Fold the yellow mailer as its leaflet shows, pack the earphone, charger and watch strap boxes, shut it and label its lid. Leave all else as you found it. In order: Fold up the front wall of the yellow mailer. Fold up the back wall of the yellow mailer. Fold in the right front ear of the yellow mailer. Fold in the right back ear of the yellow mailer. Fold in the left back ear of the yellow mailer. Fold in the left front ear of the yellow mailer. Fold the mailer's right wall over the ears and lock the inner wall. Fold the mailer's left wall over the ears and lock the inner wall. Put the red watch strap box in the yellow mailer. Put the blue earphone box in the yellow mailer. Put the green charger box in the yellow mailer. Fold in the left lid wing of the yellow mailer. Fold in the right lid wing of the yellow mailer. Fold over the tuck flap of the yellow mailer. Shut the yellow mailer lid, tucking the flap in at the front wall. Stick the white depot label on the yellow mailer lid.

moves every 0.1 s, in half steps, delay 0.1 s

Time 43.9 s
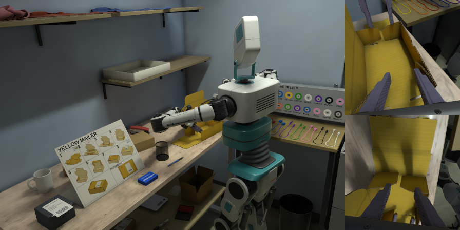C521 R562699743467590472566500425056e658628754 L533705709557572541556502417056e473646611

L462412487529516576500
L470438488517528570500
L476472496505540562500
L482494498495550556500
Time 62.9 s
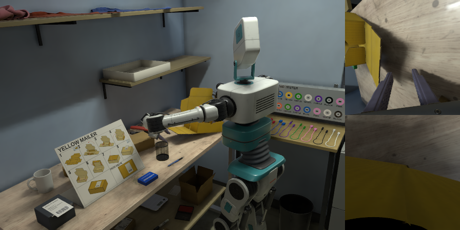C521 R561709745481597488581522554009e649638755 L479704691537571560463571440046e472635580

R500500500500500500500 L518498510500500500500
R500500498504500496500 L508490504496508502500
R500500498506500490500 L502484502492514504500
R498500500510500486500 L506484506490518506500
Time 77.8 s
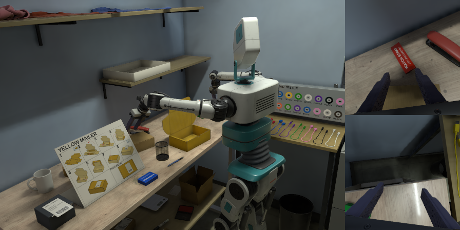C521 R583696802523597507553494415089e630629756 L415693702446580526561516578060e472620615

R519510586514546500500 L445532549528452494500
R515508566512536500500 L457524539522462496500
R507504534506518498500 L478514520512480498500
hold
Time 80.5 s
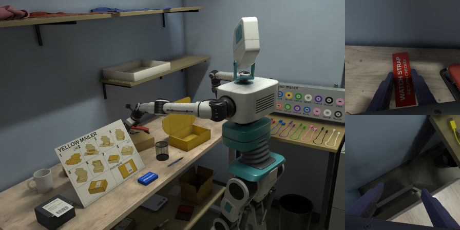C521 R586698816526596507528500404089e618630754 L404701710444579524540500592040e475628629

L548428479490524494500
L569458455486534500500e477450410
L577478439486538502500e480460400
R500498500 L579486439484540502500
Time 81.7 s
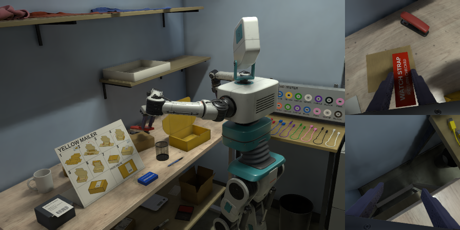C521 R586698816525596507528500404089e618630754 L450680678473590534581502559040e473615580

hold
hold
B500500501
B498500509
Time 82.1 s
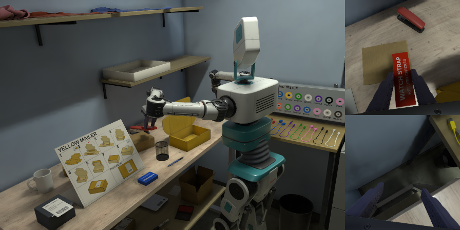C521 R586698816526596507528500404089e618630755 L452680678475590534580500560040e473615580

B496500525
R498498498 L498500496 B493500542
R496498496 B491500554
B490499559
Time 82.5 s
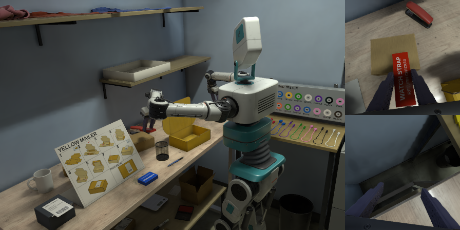C521 R570698812525596509537499407089e605630754 L449680662471590532574500567040e482615563

R498500500 B491499556
B492500546
R502502502 B495500531
B498500513
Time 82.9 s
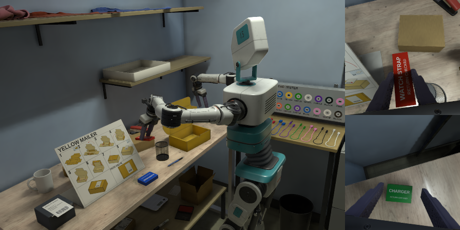C521 R546698803523596513550500414089e591630751 L449680637467590528564500577040e493615546

R504502504500500502500 L500500504
L500500504498500498500
hold
hold
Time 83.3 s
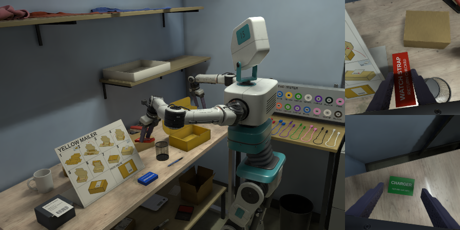C521 R543698802522597514552500415089e591630751 L449680633467591526562500578040e495615544

R500500500 L536486513490496514500
L575474531482494526500
L591466537479492532500
L589470533478492530500
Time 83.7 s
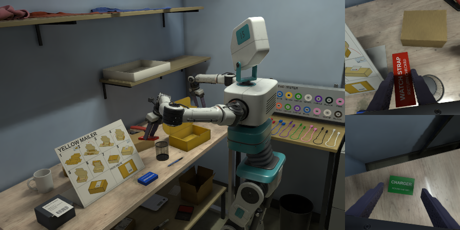C521 R543698802522597514552500415089e590630751 L457677636458588519560511579040e493612549

L593484533484492514500e484450596
L599498536494494496500e493462588
L591516557504500486500e491486570
L575530577514506482500e491506564
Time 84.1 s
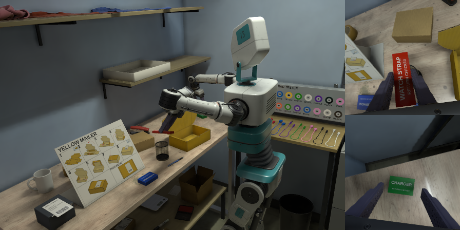C521 R543698802522597514552500415089e591630751 L478673644446584507553527580040e490602570

L565538587518508482500e491516560
L563536589518510484500e493522560
L565534589518510484500e495524558
L563534587520508488500e497526558
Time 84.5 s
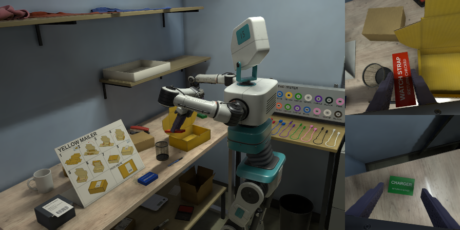C521 R543698802522597514552500415089e591630751 L495681665459589520560510579040e488605588

L551544583526514508500
L541552571530518526500
L527534544522514520500
L510510514
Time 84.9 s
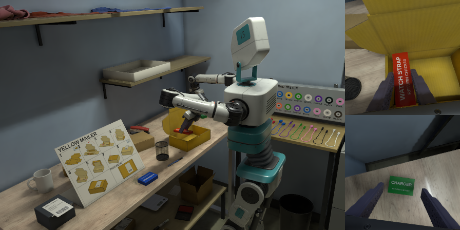C521 R543698802522597514552500415089e591630751 L505690680457582538567501574040e488612600

hold
hold
L498532498
L496564498500502500500e498538512
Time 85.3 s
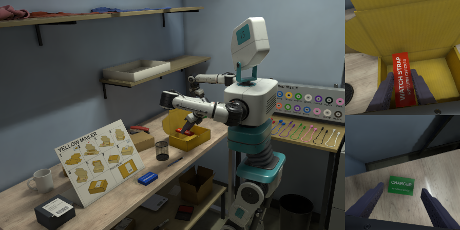C521 R543698802522597514552500415089e591630751 L506692682456579542569500572040e488615602

L496580500e500546518
L496578502
L496556504
L494530504
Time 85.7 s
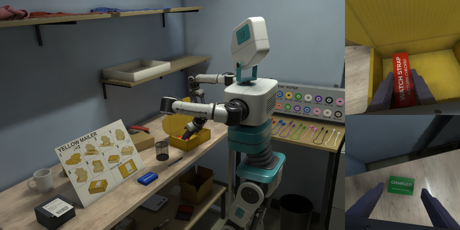C521 R543698802522597514552500415089e591630751 L506708682456579543570500572040e488623604

L496512504
L500502502
hold
hold
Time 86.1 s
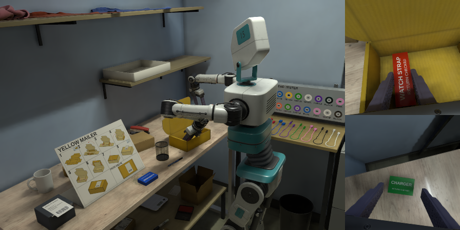C521 R543698802522597514552500415089e591630751 L505712683456579543570500572040e488626605

hold
hold
L500500500500500502510
hold
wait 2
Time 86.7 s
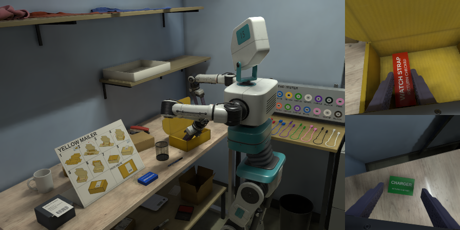C521 R543698802522597514552500415089e591630751 L505712683456579543570500572040e488626605

hold
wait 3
L500506500
L500516500
L500486502502498500500
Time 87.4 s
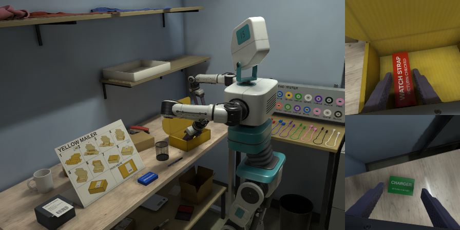C521 R543698802522597514552500415089e591630751 L505712683455579543570500572050e488627605

L504430506502496498500e502452496
L496388500498500500500e500418476
L486392474490510500500e499416446
L467426445480518500500e497432418
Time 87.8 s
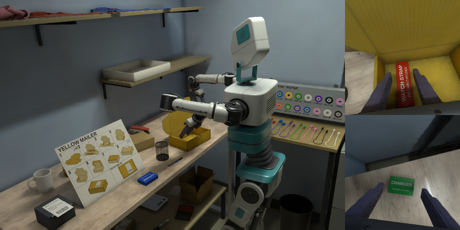C521 R543698802522597514552500415089e590630751 L505696682456579542570501571050e488618603

L449466419470524500500e496452398
L443490407466532501500e500470388
L446492405468538499500e508480386
L452490403468544499500
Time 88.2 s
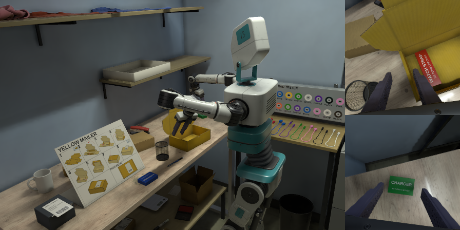C521 R543698802522597514552500415089e590630751 L492688661465588532585516550050e488605574

L458490403468550499500
L460492403470552498500
L458492403470552496500
L458494403470550496500
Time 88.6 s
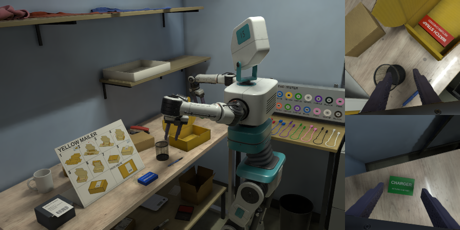C521 R543698802522597514552500415089e590630751 L483686640478595522597521510050e493608551

L458498403474546494500
L456504403480540492500e529524442
L454514403484536492500e529524448
L451522407486534494500
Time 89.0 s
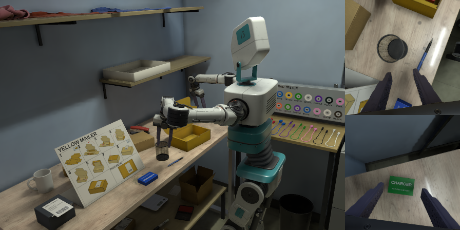C521 R543698802522597514552500415089e591630751 L475686621487598514597515479050e498612540

L451530409486534494500
L453532411486534494500
L453530411488534494500
L453530409488534494500
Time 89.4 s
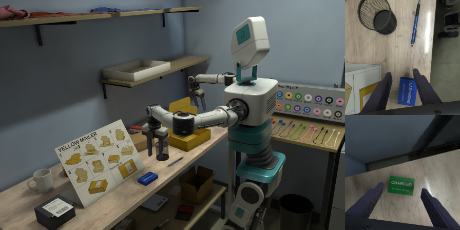C521 R543698802522597514552500415089e591630751 L463693598496600506587506451050e504620530

L453530409488534494500
L463522431490526496500
L481510468494512500500
hold
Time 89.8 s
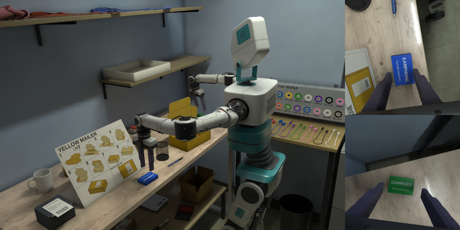C521 R543698802522597514552500415089e591630751 L455698584501600500577500436050e505622528

hold
hold
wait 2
L500498502
hold
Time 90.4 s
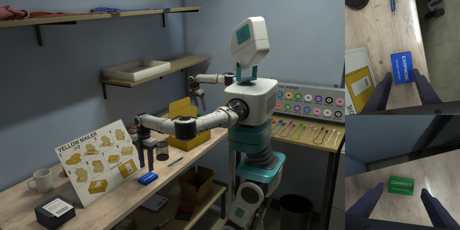C521 R543698802522597514552500415089e591630751 L455698584500600500577500436050e505622528

L500500502
hold
hold
R500500500500500500505 L500500500500500500528
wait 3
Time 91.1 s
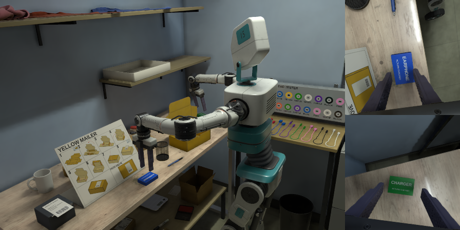C521 R543698802522597514552500415092e591630751 L455698584500600500577500436051e505622529

hold
hold
R500498500
R500494500 L500494500
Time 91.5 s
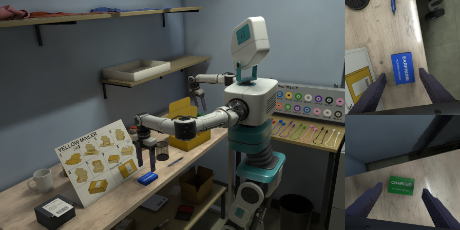C521 R543698802522597514552500415094e591630751 L455698584500600500577500436078e505622529

hold
R502522500 L502524498
R502554504 L502558498
R506570506 L502570498
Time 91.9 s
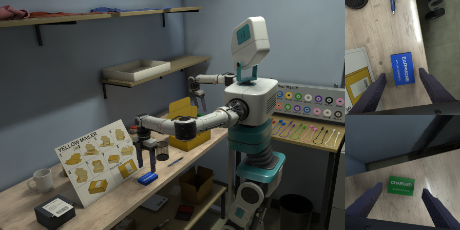C521 R543701802522597514552500415094e591631751 L456701584500600500577500436078e505622529

R508564506 L500564498500502500500
R508544506 L502546498
R504524504 L500526500
R502510502 L500510500
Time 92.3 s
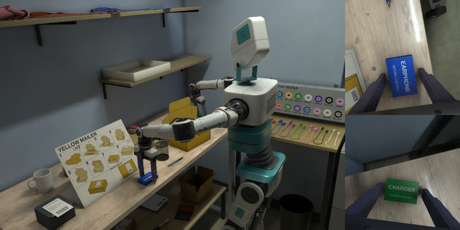C521 R545713803522597514552500415094e590637750 L456714584500600500576500435078e503624530

L500502500
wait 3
R500500500500500500475 L500500500500500500475
hold
hold
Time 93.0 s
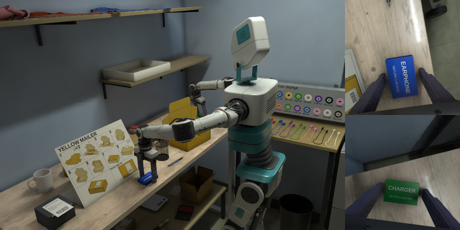C521 R545713804522597514552500415094e590638750 L456714584500600500576500435078e503624530

hold
hold
R500500500500500500493
hold
L500500500500500500492
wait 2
R494464500500504500500 L500450500500500500504
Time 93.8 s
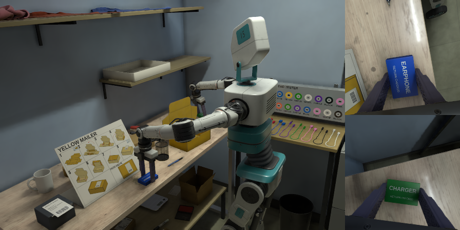C521 R545713804522597514553500415073e590638750 L456714584500600500576500435058e504624530

R488434498 L502406504
R496440484498490502500 L520420530
R505464468496474502500 L541458559
R511478462494464502500 L549470577
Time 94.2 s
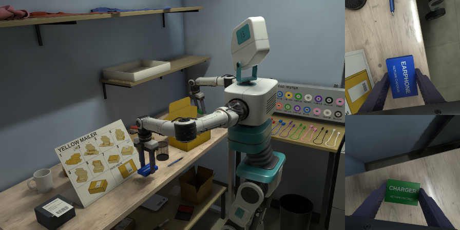C521 R543703802521597514554500416073e592633752 L458701586500600500576500435058e505623529

R515486454492460502500 L553466581
R515490452492458502500 L555462583502502498500
R513490452492456502500 L555460583
R513490454494456504500 L555460583
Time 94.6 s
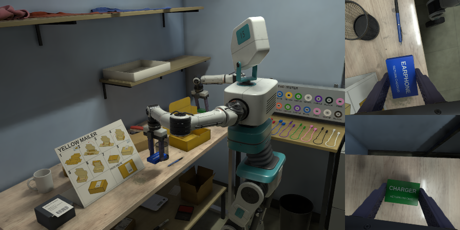C521 R546700792515598516577499436073e607631758 L469693604500600500576500435058e500619536

R513490454496458504500 L555458583
R513488452496458502500 L557462583e475460562
R513488452496456502500 L557476585500502502500
R513490454496456502500 L557492587498502504500
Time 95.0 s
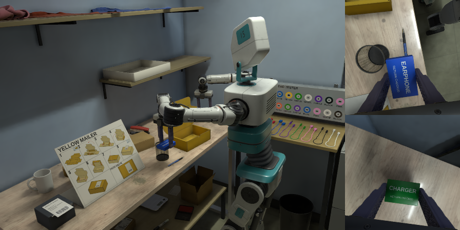C521 R549697782507598517594499465073e619630760 L482684622500600500576500435058e493611549

R513490454498458502500 L559504587496502504500
R511488454500458502500 L557508589496502504500e484474604
R513488454500458502500 L555508591498502504500e492478608
R513490454500458500500 L549506593e498488604
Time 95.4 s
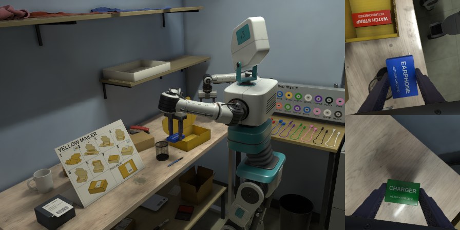C521 R552694770498598517600501502073e630629760 L496684644496600496575500434058e488604577

R513490454502458502500 L540508599504500498500e502500596
R511488454504456502500 L536510601506500494500e507506592
R513488452504456502500 L542514597506502494500
R513488454504458500500 L547518593
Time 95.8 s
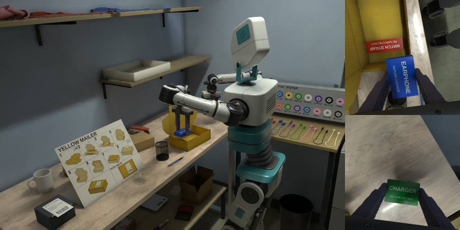C521 R555693761492598518595502532073e635629760 L505686664498600497575500433058e489604594

R513488454504458500500 L555522589504502498500
R513488454506458502500 L557524587504504498500
R513488454506458502500 L557524587
R509492462504466502500 L547518571502502500500
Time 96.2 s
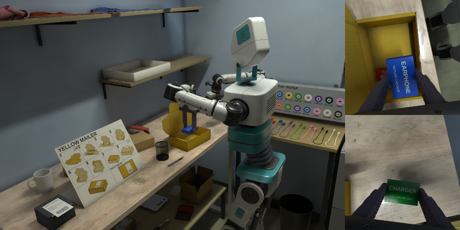C521 R558690751485597519579501561073e640629759 L516691684500600499573499432058e494608615

R504496482502484500500 L523508536502502500500
hold
hold
hold
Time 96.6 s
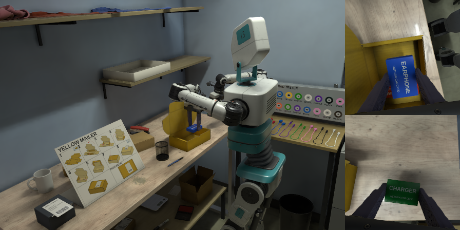C521 R559689746481597518569500572073e642628759 L523693693500600500573500431058e499611624

R502500500
hold
L498500498
hold
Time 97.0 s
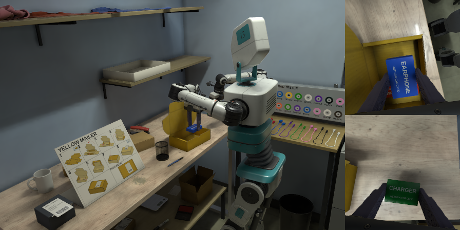C521 R559689746482597518569500572073e642628759 L523693693500600500572500431058e499611624

hold
L498532496
L498564494500502500500e496526504
L500578496e498532508
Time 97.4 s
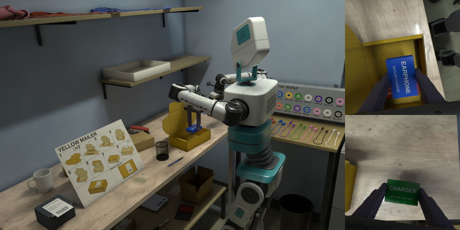C521 R559689746482597518569500572073e642628759 L522698692500600499572500431058e498614624

L500576500
L502556500
R500500500 L500532500
hold
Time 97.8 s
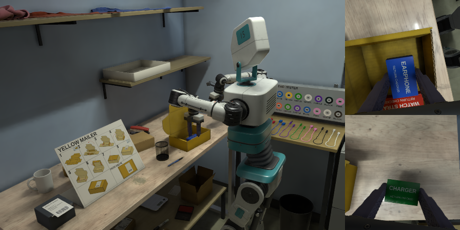C521 R559689746482597518569500572073e642628759 L522712692500600500572500430058e499620626

L500502500
hold
hold
L500500500500500500510
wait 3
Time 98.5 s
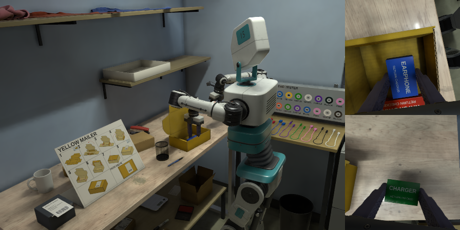C521 R559689746482597518569500572073e642628759 L522713692500600500572500430064e499621626

hold
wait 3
L500506500
L500516500
L502488500
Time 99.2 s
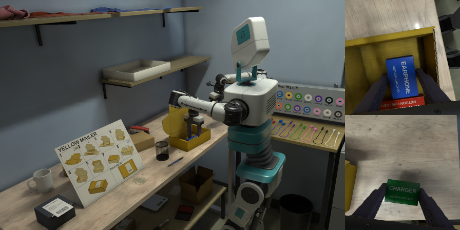C521 R559689746482597518569500572073e642628759 L522714692500600500572500430068e499621626

L504432504
L498388502
L490384490502496500500
R504498504 L470418470510486496500
